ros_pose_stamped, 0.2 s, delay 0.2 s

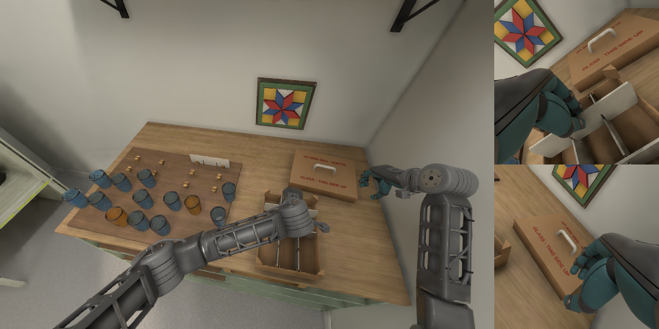R 665 -299 1035, 0 0 -100, 92 40 0, 34, tips 15 22 124, 23 71 125, 6 71 125, -10 41 67. L 580 -61 953, 11 1 -99, -99 -3 -11, 0, tips 16 -41 124, 22 -53 126, 9 -53 125, -10 -37 58. Base. Camera 235 19 1573, 62 16 -76, 24 -97 0
right_pose: {position: {x: 0.6650, y: -0.2992, z: 1.0348}, orientation: {x: 0.547, y: 0.837, z: -0.001, w: 0.001}}
right_gripper: {position: 0.0340}
right_thumb: {thumb_x: 0.0145, thumb_y: 0.0220, thumb_z: 0.1240}
right_index: {index_x: 0.0233, index_y: 0.0709, index_z: 0.1254}
right_middle: {middle_x: 0.0065, middle_y: 0.0710, middle_z: 0.1249}
right_ring: {ring_x: -0.0101, ring_y: 0.0405, ring_z: 0.0665}
left_pose: {position: {x: 0.5802, y: -0.0609, z: 0.9528}, orientation: {x: -0.717, y: 0.695, z: -0.038, w: 0.041}}
left_gripper: {position: 0.0000}
left_thumb: {thumb_x: 0.0160, thumb_y: -0.0409, thumb_z: 0.1236}
left_index: {index_x: 0.0225, index_y: -0.0531, index_z: 0.1259}
left_middle: {middle_x: 0.0088, middle_y: -0.0526, middle_z: 0.1247}
left_ring: {ring_x: -0.0100, ring_y: -0.0374, ring_z: 0.0584}
base: {forward: 0.0000, left: 0.0000, turn_left: 0.000}

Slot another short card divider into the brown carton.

right_pose: {position: {x: 0.6651, y: -0.2995, z: 1.0349}, orientation: {x: 0.547, y: 0.837, z: -0.001, w: 0.001}}
right_gripper: {position: 0.0341}
right_thumb: {thumb_x: 0.0146, thumb_y: 0.0218, thumb_z: 0.1240}
right_index: {index_x: 0.0233, index_y: 0.0711, index_z: 0.1254}
right_middle: {middle_x: 0.0064, middle_y: 0.0711, middle_z: 0.1249}
right_ring: {ring_x: -0.0101, ring_y: 0.0405, ring_z: 0.0666}
left_pose: {position: {x: 0.5803, y: -0.0608, z: 0.9234}, orientation: {x: -0.717, y: 0.695, z: -0.038, w: 0.041}}
left_thumb: {thumb_x: 0.0190, thumb_y: -0.0683, thumb_z: 0.1099}
left_index: {index_x: 0.0201, index_y: -0.0393, index_z: 0.1201}
left_middle: {middle_x: 0.0053, middle_y: -0.0406, middle_z: 0.1178}
left_ring: {ring_x: -0.0100, ring_y: -0.0373, ring_z: 0.0584}
base: {forward: -0.0001, left: 0.0000, turn_left: 0.000}
